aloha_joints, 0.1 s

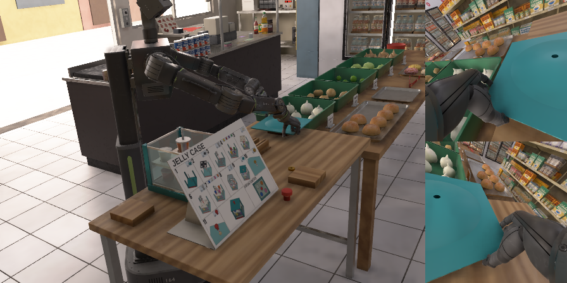R joints 62 23 -84 60 51 -36 53, 661 -94 34, -1 25 -97, 100 4 0, 41, tips 9 3 105, 12 76 106, 5 37 55, -8 33 50, -18 33 45. L joints 63 34 -87 68 50 -35 59, 649 164 36, 1 -26 -97, -100 -5 0, 40, tips 9 -4 104, 11 -77 105, 6 -36 60, -8 -34 53, -18 -33 48. Torso joints 776. Base. Camera 74 -1883 763, 11 92 -37, 99 -14 -8
[1.096, 0.587, -1.525, 1.185, 0.874, -0.604, 1.033, 0.50, 0.009, -0.004, 0.104, 0.011, -0.077, 0.105, 0.006, -0.036, 0.060, -0.008, -0.034, 0.053, -0.018, -0.033, 0.048, 1.080, 0.409, -1.470, 1.052, 0.882, -0.623, 0.929, 0.51, 0.009, 0.003, 0.105, 0.012, 0.076, 0.106, 0.005, 0.037, 0.055, -0.008, 0.033, 0.050, -0.018, 0.033, 0.045, 0.776, 0.000, 0.000, 0.000]

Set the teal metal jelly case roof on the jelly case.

[1.142, 0.668, -1.542, 1.346, 0.848, -0.671, 1.110, 0.31, 0.013, -0.015, 0.105, 0.013, -0.065, 0.106, 0.006, -0.036, 0.057, -0.008, -0.034, 0.052, -0.017, -0.033, 0.047, 1.106, 0.477, -1.460, 1.226, 0.825, -0.716, 1.026, 0.33, 0.015, 0.011, 0.106, 0.013, 0.068, 0.106, 0.005, 0.037, 0.054, -0.008, 0.033, 0.049, -0.017, 0.033, 0.045, 0.775, 0.000, 0.000, 0.000]
